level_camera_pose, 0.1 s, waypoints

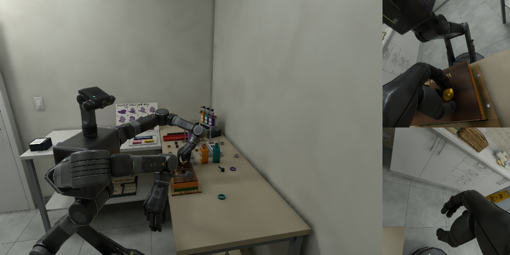R -115 583 621, 0 100 0, -30 0 -95, 32, tips 15 24 124, 24 70 126, 7 70 125, -10 40 66, -21 39 59. L -47 626 1168, -1 100 0, 89 1 45, 29, tips 14 -24 124, 23 -67 125, 7 -69 126, -10 -43 56, -22 -42 51. Base. Camera 719, 0 32 95, 100 0 0
R471646405500600500470500405032t500500500i500500500m500500500r500500500l500500500 L488656542499600500589501545029t500500500i500500500m500500500r500500500l500500500 B500500500

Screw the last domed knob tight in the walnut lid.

R471646405500600500471500404032t500499501i500501501m500500499l501500499 L488656542500600500573500568030t500501500l501501501
